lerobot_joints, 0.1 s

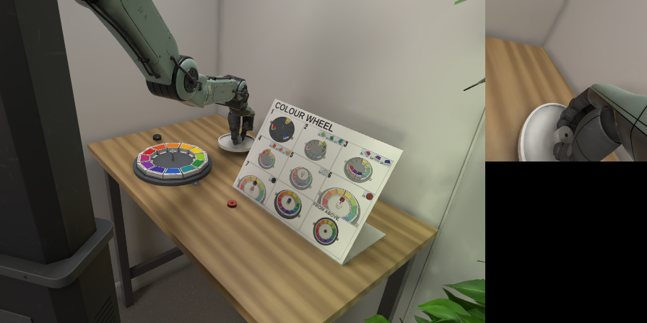R joints 11 34 44 6 -41 -9, 778 -100 45, 1 0 -100, 100 -8 1, 21, tips 20 35 148, 32 75 149, 7 75 149, -14 49 74. Torso joints 843. Base. Camera -436 -395 615, 86 19 -47, 24 -97 5
{"j1.pos": 10.7, "j2.pos": 33.7, "j3.pos": 44.4, "j4.pos": 5.5, "j5.pos": -41.0, "j6.pos": -9.1, "grip.pos": 18, "thumb_x.pos": 19.8, "thumb_y.pos": 35.1, "thumb_z.pos": 148.1, "index_x.pos": 31.7, "index_y.pos": 74.5, "index_z.pos": 149.4, "middle_x.pos": 7.4, "middle_y.pos": 75.4, "middle_z.pos": 149.3, "ring_x.pos": -13.6, "ring_y.pos": 48.6, "ring_z.pos": 73.7, "t1.pos": 843.3, "forward.pos": 0.0, "left.pos": 0.0, "turn_left.pos": 0.0}

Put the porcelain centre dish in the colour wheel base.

{"j1.pos": 10.8, "j2.pos": 32.6, "j3.pos": 48.7, "j4.pos": 5.3, "j5.pos": -44.3, "j6.pos": -8.7, "grip.pos": 5, "thumb_x.pos": 21.7, "thumb_y.pos": 57.6, "thumb_z.pos": 140.4, "index_x.pos": 29.4, "index_y.pos": 62.4, "index_z.pos": 145.5, "middle_x.pos": 7.5, "middle_y.pos": 64.3, "middle_z.pos": 144.7, "ring_x.pos": -13.6, "ring_y.pos": 49.6, "ring_z.pos": 70.7, "t1.pos": 843.4, "forward.pos": 0.1, "left.pos": 0.0, "turn_left.pos": 0.0}
